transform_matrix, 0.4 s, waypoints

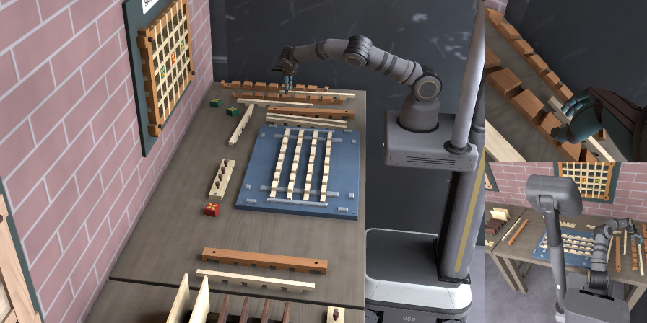R 569 -244 33, 0 0 -100, 3 -100 0, 32, tips 13 17 105, 17 62 105, 3 62 105. Base. Camera 319 1924 1072, 17 -83 -54, -98 -19 -2
matrix: 0.999 0.032 0.001 0.569 0.032 -0.999 -0.001 -0.244 0.001 0.001 -1.000 0.033; gripper: 0.032; thumb: 0.013 0.017 0.105; index: 0.017 0.062 0.105; middle: 0.003 0.062 0.105
base: 0.000 0.000 0.000

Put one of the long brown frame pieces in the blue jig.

matrix: 1.000 0.024 0.001 0.571 0.024 -1.000 -0.001 -0.240 0.001 0.001 -1.000 0.006; gripper: 0.033
